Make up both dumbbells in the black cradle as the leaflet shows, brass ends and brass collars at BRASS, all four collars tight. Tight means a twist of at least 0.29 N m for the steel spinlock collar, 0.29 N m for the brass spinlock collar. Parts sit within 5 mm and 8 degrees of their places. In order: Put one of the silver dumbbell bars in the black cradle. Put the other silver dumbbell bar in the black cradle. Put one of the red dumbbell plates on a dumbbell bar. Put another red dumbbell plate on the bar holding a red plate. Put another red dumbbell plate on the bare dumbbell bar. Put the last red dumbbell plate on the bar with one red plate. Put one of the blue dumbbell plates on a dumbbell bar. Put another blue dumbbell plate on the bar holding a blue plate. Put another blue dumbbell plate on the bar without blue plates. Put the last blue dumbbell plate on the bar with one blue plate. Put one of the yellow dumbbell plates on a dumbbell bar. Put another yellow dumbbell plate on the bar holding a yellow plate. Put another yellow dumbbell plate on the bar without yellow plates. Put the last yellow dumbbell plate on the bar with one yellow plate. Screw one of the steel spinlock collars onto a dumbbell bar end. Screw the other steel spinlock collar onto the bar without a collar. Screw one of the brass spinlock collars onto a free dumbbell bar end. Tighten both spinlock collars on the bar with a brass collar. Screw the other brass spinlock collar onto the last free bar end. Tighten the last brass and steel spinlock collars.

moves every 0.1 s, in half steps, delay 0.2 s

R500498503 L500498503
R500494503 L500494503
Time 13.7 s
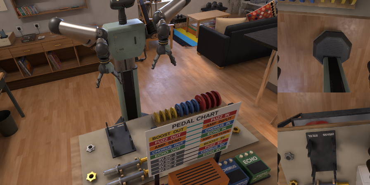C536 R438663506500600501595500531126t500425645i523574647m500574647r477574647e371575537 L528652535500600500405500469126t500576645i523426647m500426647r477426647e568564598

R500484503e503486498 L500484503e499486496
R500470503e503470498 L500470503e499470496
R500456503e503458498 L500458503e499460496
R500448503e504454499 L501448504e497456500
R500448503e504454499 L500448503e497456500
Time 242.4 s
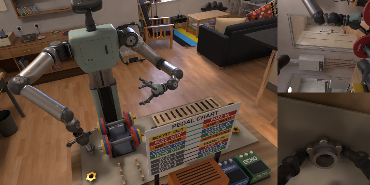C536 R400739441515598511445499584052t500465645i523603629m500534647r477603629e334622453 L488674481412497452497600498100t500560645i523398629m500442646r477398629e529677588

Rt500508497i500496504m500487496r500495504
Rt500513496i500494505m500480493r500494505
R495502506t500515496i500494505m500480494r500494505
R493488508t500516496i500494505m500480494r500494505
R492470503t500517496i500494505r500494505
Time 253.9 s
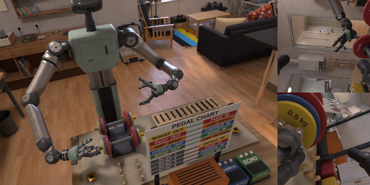C536 R421714414599503512507405469062t500463645i523602629m500543646r477598633e325659470 L488674481412497452497600498100t500560645i523398629m500442646r477398629e529678588

R484500561499500498500t500493500
R485478552497500500500r500504496
R488464540497500500500t500501500
R494456522499500498500t500504500
R501454504499500498500t500506500
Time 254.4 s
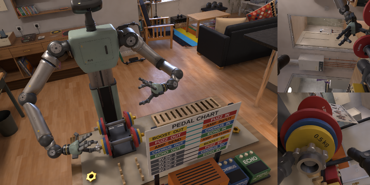C536 R418717426599503512506404472076t500449645i523602629m500543646r477598633e317661477 L488673481412497452497600498100t500560645i523398629m500442646r477398629e528678588

R508454484496500498500t500507500r500504496
R513462465t500509500
R516478452495500496500t500510500
R517498441490502497500t500508500
R518524451r500504496
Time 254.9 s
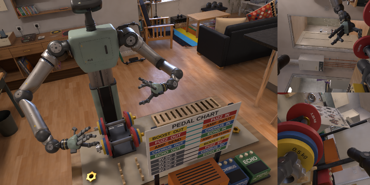C536 R418706427599502513506404472073t500451645i523602629m500543646r477598633e312657478 L488673481412497452497600498100t500560645i523398629m500442646r477398629e529677588

R514538466494500499500t500498500
R507546489t500496500
R500548510496500498500t500494500
R495544529496502498500t500492501
R490538546497500500500t500490501r500504497
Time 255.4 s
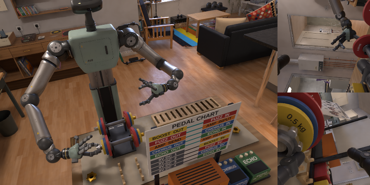C536 R422712416599501512504403477062t500463644i523602629m500543646r477597634e324660471 L488674481412497452497600498100t500560645i523398629m500442646r477398629e529678588

R487520555t500490501
R484498561499500498500
R485478552497500500500r500504496
R489464539497500500500t500503500e460478513
R495456516499500498500t500505500r500504497
